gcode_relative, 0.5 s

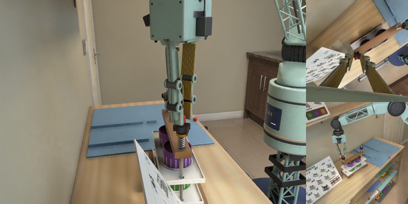R 804 583 280, 0 0 -100, -72 -70 0, 30. Camera 957 1107 486, -16 -93 -32, -98 17 -3

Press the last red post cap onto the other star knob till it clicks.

G91 G1 X-6.0 Y-13.0 Z30.0 A0.0 B0.0 C0.0 S33.8
